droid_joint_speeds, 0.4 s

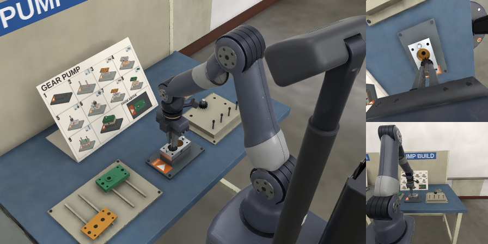R joints 1 33 100 0 48 -90, 459 -8 92, 0 0 -100, -100 2 0, 11. Torso joints 535. Base. Camera -222 700 1081, 49 -55 -67, -74 -68 2

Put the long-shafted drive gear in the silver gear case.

[0.00, -0.01, 0.00, 0.00, 0.01, 0.00, 0.80, 0.000, 0.000, 0.000, 0.000]
